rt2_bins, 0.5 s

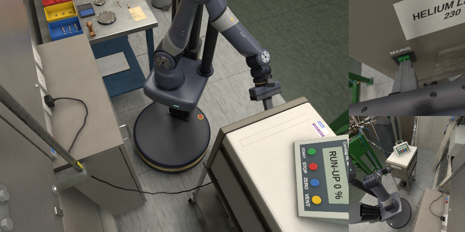R 181 484 1072, 54 54 -64, 70 -71 0, 0. Camera 780 308 1889, -47 -18 -86, -38 93 2

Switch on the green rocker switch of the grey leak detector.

0 114 114 135 128 126 128 158
